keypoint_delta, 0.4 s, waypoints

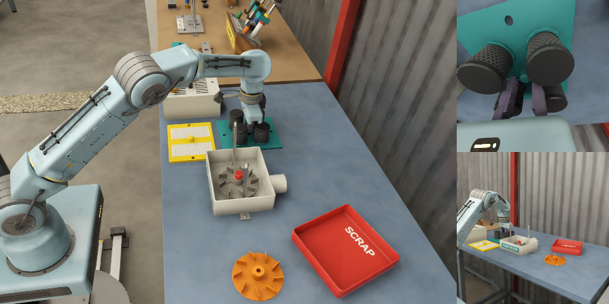R 82 676 864, -1 100 1, -16 -1 99, 25. Base. Camera 715, 2 68 73, 100 -3 0

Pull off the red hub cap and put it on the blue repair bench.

R500395487494501500506501501 B500500500
